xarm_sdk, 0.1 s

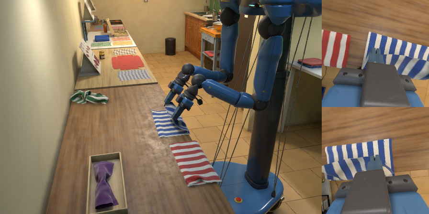R 485 -107 896, 57 2 -82, 4 -100 0, 2. L 492 102 895, 56 2 -83, 3 -100 0, 2. Base. Camera 806 1322 1540, -17 -89 -42, -98 20 -2
right.set_servo_cartesian([485.2, -106.8, 895.9, 180.0, -34.5, 2.1])
right.set_gripper_position(21)
left.set_servo_cartesian([491.9, 101.6, 895.4, 180.0, -33.9, 1.8])
left.set_gripper_position(17)
base.move(0.0, 0.0, 0.0)

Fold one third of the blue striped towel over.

right.set_servo_cartesian([506.5, -105.8, 879.0, 180.2, -31.1, 2.0])
right.set_gripper_position(0)
left.set_servo_cartesian([514.4, 102.2, 878.4, 179.9, -31.2, 1.8])
